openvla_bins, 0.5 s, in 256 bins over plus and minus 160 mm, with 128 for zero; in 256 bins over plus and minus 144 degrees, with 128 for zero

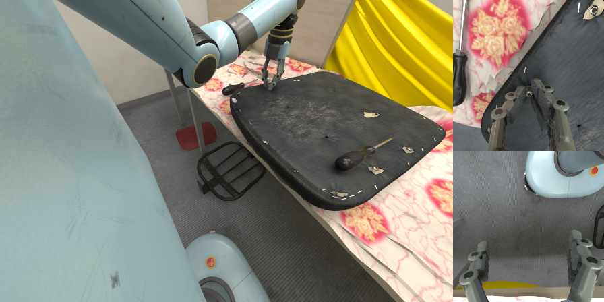R 253 379 159, 0 62 78, -55 -65 52, 104. L 158 -244 559, 1 62 78, 84 42 -34, 8. Camera 1104, 0 -62 -78

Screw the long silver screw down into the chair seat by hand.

128 128 128 128 128 128 255 128 128 128 128 93 84 41
